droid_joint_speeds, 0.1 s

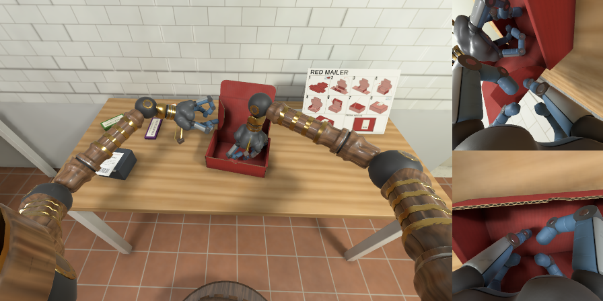R joints 22 68 -86 88 71 -88 25, 693 29 21, -2 10 -99, 78 63 5, 14, tips 0 0 178, 34 0 132, 0 34 132, -34 0 132. L joints 62 53 -79 92 105 -55 -49, 778 177 136, 35 -85 -40, -29 31 -91, 14, tips 0 0 178, 34 0 132, 0 -34 132, -34 0 132. Torso joints 268. Base. Camera 112 16 729, 64 11 -76, 17 -99 0

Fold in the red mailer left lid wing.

[0.00, 0.01, 0.01, 0.00, 0.01, -0.01, 0.01, 0.86, 0.000, 0.000, 0.000, 0.000, 0.000, 0.000, 0.000, 0.000, 0.000, 0.000, 0.000, 0.000, 0.08, 0.11, -0.32, 0.44, -0.82, 0.65, 1.01, 0.93, 0.000, 0.000, 0.000, 0.000, 0.000, 0.000, 0.000, 0.000, 0.000, 0.000, 0.000, 0.000, -0.011, 0.000, 0.000, 0.00]
